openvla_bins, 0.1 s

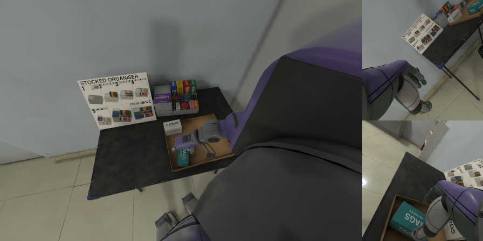R 8 154 596, -1 57 82, -100 -8 4, 46, tips 15 5 124, 15 88 125, 7 44 74, -10 40 66. L -467 470 325, -18 39 90, 2 92 -39, 40, tips 15 -19 124, 24 -74 125, 6 -75 125, -10 -40 66. Base. Head -35 55. Camera 1417, 0 -57 -82

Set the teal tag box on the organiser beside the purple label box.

128 128 128 128 128 128 123 128 128 128 128 128 128 128 128 128 128 128 128 128 128 128 128 128 128 106 128 128 128 128 128 128 128 128 128 128 128 128 128 128 128 128 128
